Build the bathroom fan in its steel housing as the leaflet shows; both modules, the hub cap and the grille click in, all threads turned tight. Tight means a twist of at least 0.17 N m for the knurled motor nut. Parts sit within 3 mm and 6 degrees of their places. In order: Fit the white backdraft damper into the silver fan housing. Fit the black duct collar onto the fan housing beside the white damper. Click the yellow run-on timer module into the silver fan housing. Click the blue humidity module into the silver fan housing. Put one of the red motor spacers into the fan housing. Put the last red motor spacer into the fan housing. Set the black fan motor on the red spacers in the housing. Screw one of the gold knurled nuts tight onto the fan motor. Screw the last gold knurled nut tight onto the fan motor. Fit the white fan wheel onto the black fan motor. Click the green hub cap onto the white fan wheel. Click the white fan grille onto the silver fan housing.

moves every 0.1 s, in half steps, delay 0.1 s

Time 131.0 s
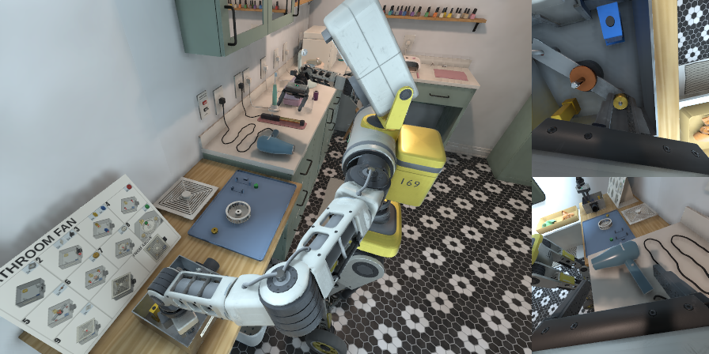C540 R535635541456557431416500554110e606602524 L452684308499600500563500423024e515598289

L500502500500582500500
L500500500500560500500
L500500500500522500500
hold
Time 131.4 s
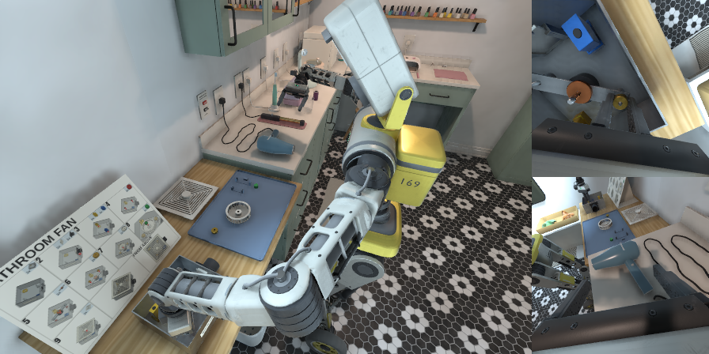C540 R535635541456557431416500554110e606602524 L453684308500600500529500404024e515598288

hold
L500500500500544500500
L500500500500582500500
L500500500500560500500
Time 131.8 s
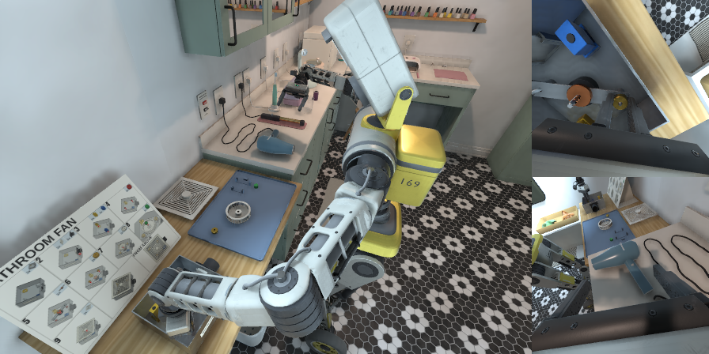C540 R535635541456557431416500554110e606602524 L453684308499600500506500400024e515598288

L500500500498522499504
hold
hold
hold
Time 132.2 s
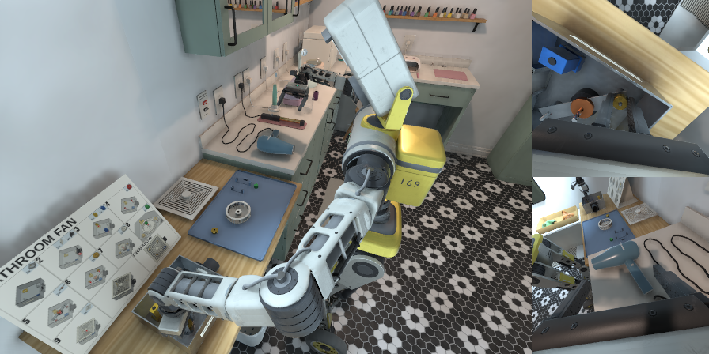C540 R535635541456557431416500554110e606602524 L453684308500600500489500401024e515598288

hold
L500500500500500500510
L500500500500500500508
hold
hold
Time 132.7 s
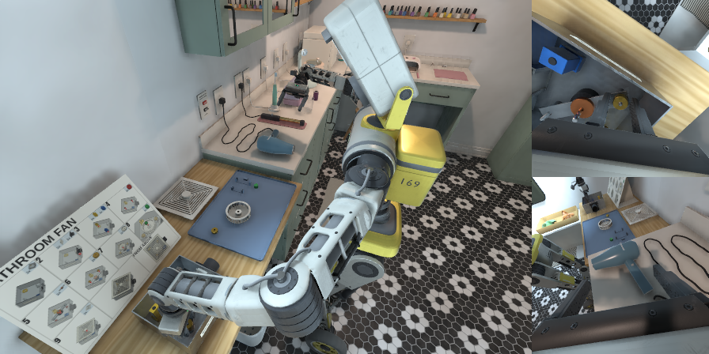C540 R535635541456557431416500554110e606602524 L453684308500600500489500401032e515598288

hold
L500500500501500498500
L500500500501478498500
L500500500500436500500e496492500
L500500500500408500500
